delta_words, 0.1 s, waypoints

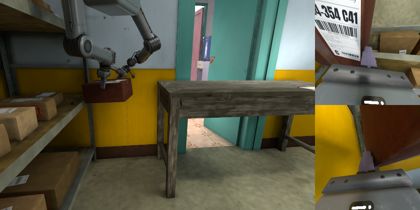R -342 201 1434, -63 77 -6, -3 -11 -99, 0. L -376 198 1190, -24 94 22, -17 19 -97, 0. Base. Camera 827, 0 26 96, 100 -2 0

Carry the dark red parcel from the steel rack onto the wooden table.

R left 10 up 12 near 10 tipnear 3 ccw 1 tipleft 1 open 1 L right 1 up 21 away 10 tipaway 2 cw 1 open 1 B501500500
